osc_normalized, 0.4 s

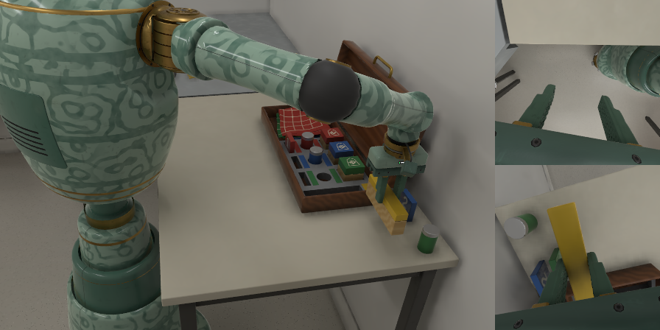R 274 -618 921, 1 1 -100, -68 73 0, 28. L 334 227 1003, 1 0 -100, -85 -53 -1, 60. Base. Camera -564 -796 1537, 69 45 -56, 56 -83 1

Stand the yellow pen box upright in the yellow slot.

[-0.027, 0.158, 0.094, 0.001, 0.003, -0.350, 1.00, 0.000, 0.000, 0.000, 0.000, 0.000, 0.000, -0.09, 0.000, 0.000, 0.000]
